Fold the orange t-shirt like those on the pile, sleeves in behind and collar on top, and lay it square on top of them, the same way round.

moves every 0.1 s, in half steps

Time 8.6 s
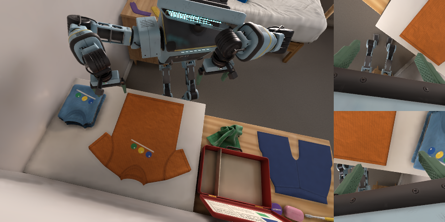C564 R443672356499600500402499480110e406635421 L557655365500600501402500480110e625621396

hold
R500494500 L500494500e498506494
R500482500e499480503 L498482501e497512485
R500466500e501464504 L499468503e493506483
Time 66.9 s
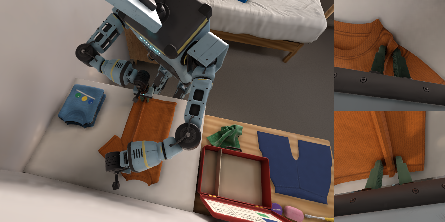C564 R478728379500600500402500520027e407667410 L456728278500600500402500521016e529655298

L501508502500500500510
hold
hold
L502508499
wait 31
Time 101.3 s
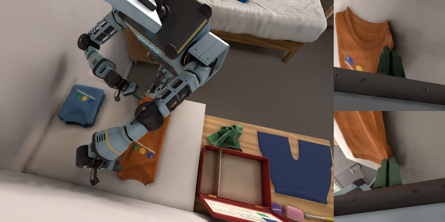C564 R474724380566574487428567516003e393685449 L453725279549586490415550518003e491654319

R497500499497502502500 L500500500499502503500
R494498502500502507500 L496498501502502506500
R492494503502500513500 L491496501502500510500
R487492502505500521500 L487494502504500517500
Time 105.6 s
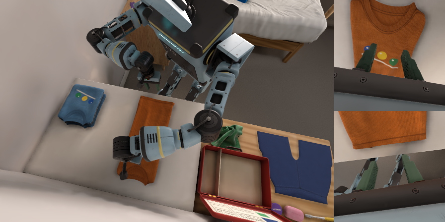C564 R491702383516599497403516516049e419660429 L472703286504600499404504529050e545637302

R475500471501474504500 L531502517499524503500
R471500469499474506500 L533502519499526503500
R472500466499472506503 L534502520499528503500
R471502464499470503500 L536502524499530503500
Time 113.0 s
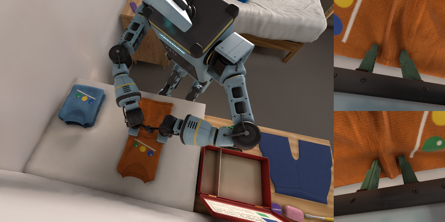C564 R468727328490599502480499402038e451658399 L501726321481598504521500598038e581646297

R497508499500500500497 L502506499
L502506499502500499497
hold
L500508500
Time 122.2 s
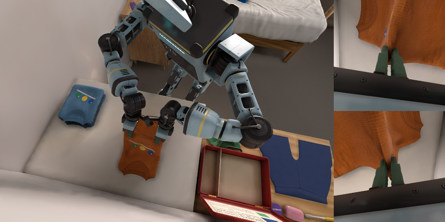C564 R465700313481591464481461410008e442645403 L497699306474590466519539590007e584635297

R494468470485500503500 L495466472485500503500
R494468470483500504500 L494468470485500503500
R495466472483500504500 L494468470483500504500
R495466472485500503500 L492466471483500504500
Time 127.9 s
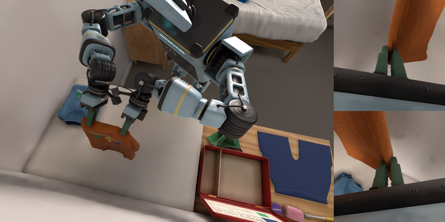C564 R432653309467570437485430430008e428626416 L465653302457568441515570570007e560616301

R449494525501502502500e478494528 L449492525501504502500e454488515
R445494526502502503500 L445494526502502503500e451486517
R443494527502502503500 L443494527502502503500
R444496529503502501500 L443494527501504502500
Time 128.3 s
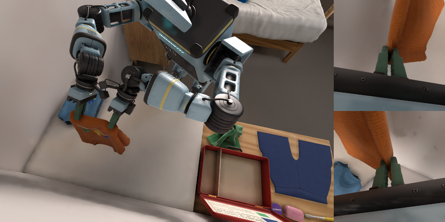C564 R420652315464571439485431429008e423625423 L453652308454569444515568571007e549614305

R443496527503502501500 L442494528501504504500
R441496527502502503500 L442494528
R439496528502504503500 L441496527502502503500
R439498528 L441498527502504503500
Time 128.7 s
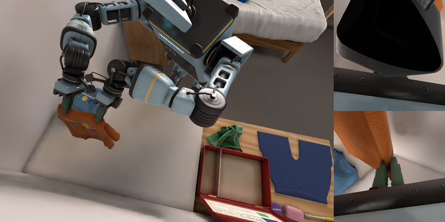C564 R407651321462571441484432428008e419626429 L440651315452569446515568572007e538615310

R441498524501502502500 L441498524502504503500e453498527
R441500524501502502500 L440496522502504503500
R443498523502502503500 L442496521501504504500
R442500521502502503500 L443500520
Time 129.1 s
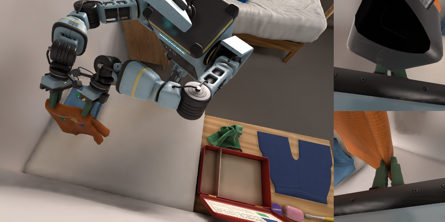C564 R394651327460572443485433427008e415627434 L427650320449568448516567573007e527615316

R445500519501502502500e493496517 L445500519502502503500
R447502518501502502500 L448498519502504503500
R448498516501502502500 L449496518501504504500
R451502517501502502500 L451500517
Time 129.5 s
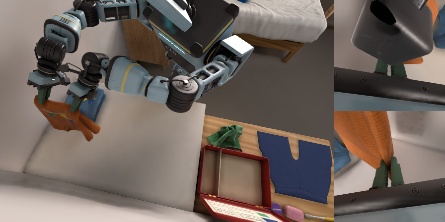C564 R382652331459572444484434426008e414627436 L415651324447568450516566573007e518617323

R454500515501502502500 L454500515502502503500
R458500512 L458498512
R461500510501502502500 L461498510499502503500
R465500510 L464498511501502504500
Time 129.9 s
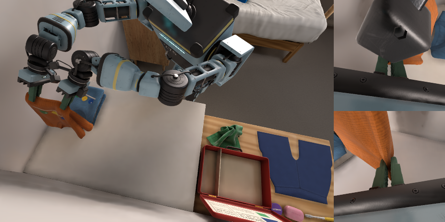C564 R373652333458572446484435426008e414627437 L406651327445568452516565574007e511619331

R470500509501500502500 L470500509
R472500509 L474500508501502502500
R477500506 L477498506
R481500504501502502500 L482498505
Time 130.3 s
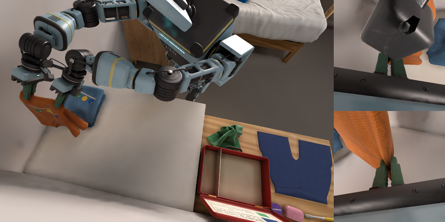C564 R367652335457573446484435425008e414628437 L400651328444568453516565575007e507620336

R487500502 L486500505499500503500
R490500502 L490500502
hold
hold
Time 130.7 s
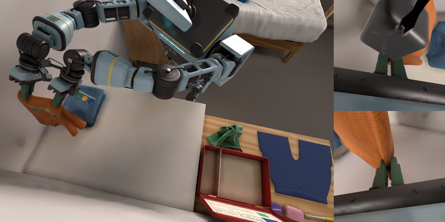C564 R366652335457573447484436425008e414628437 L398651329443568453515565575007e505621338

hold
hold
hold
hold
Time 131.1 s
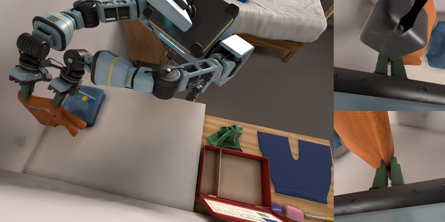C564 R366652335457573447484436425008e414628437 L398651329443568453515565575007e505621338

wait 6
R500504500 L498506501502500499500
R501510502 L498512501
R499514503 L499516503
R498516501 L501516502e499498498
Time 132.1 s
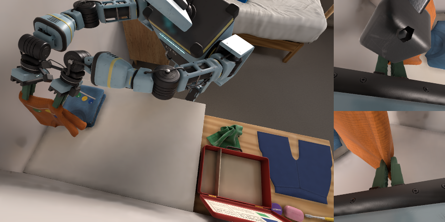C564 R366654336457573447484435425008e413629437 L398653329444568454516564575007e505622338

R501518502 L501516502
R502518503 L499516503
R501518504 L499520503
R501520504 L501520504
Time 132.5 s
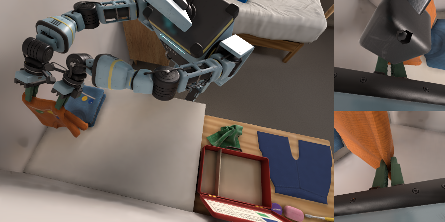C564 R366658336457573447484436425008e412631439 L398657330443568454516564575007e505623338

R500520507 L502520506499500498500
R501520509e493504515 L502520510
R502520513 L503522515
R504520517 L504522517
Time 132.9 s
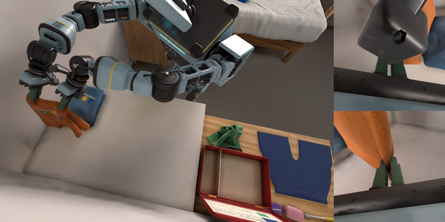C564 R366662338457573447484435425008e411633442 L399662332444568453516564575007e505625337

R503522518 L504522517
R503522518 L503524518
R504522519 L504522519
R505522521 L505522521
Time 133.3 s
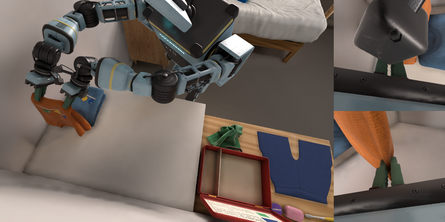C564 R367667342457572446484435425008e409635447 L400667336444568453516564575007e504627337

R506522523502500499500 L505522521503502501500
R504522524 L504522524
R504522524 L505522525
R504524527 L505524525e498502504
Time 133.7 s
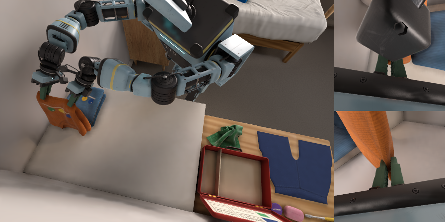C564 R368672348457573447484436425008e407638453 L401671341443569455516563576007e504629337

R507524527502500499500 L504524527
R507524527 L505522528501502502500
R505522525 L507524527503502501500
R505524525502500499500e496502522 L507526524
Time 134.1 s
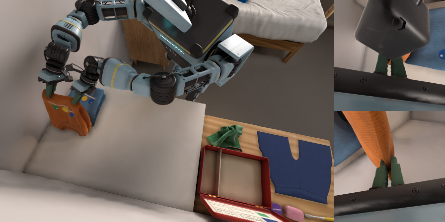C564 R369677354457574447484436425008e406640459 L402676347443569456517563576007e503631338

R504526527 L504526527
R504524527503500501500 L504524527503500501500
R505528528 L507526527
R505522525502498499500 L507524527503500501500
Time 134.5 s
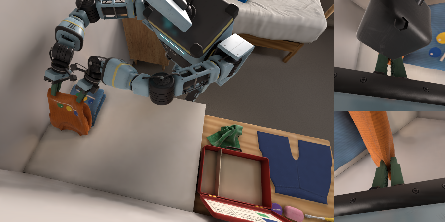C564 R371683359457575449484438423008e405641464 L403682353442569457517562577007e502633339

R505524525502500499500 L505526525
R505524525503500501500 L504524527503502501500
R507526527504500499500 L504524527
R505522525 L505524525503500501500
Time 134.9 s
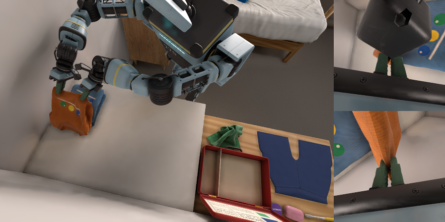C564 R372688365458576450484440422008e405643469 L404687359442570458517560578007e501636340

R505522525502500499500 L505524525
R505524525502500499500 L505522525502500499500
R504524527 L505522525
R504522524503500501500 L505524525503500501500e497508507
